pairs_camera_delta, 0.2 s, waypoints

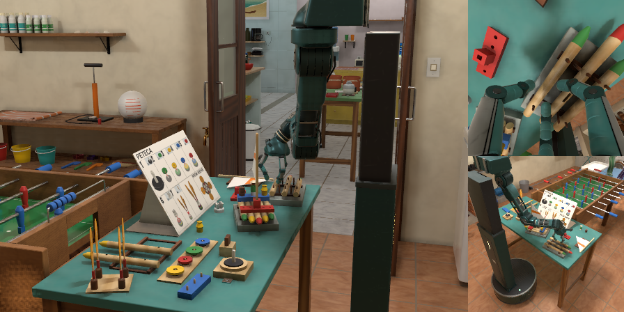R 160 84 2163, -6 97 24, 99 9 -14, 43, tips 0 -30 152, 26 15 152, -26 15 153. Base. Camera 668, -1 -97 -23

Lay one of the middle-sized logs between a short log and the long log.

position x=-33 y=-35 z=-15 rotation rx=-4.5 ry=-1.4 rz=-3.8 grip=+1 thumb thumb_x=+0 thumb_y=-1 thumb_z=+0 index index_x=+0 index_y=+0 index_z=+0 middle middle_x=+0 middle_y=+0 middle_z=+0 | base forward=+0 left=+0 turn_left=+0.0
